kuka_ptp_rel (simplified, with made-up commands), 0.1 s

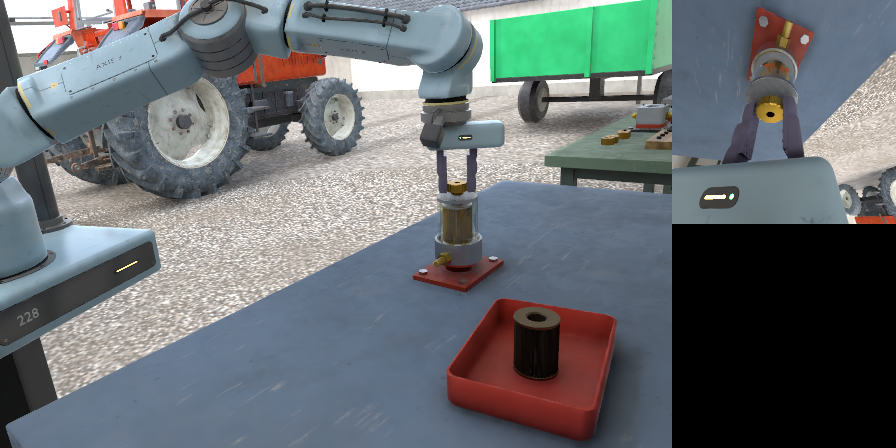R joints 140 -67 134 48 15 93 -125, 690 285 141, -1 0 -100, -97 -24 1, 28. Torso joints 584. Base. Camera 850 -453 324, -41 86 -30, 91 40 -9

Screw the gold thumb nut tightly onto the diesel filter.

PTP_REL {A1 -0.39, A2 -1.14, A3 -2.81, A4 -1.08, A5 2.13, A6 1.79, A7 10.51}
GRIP(0.2)
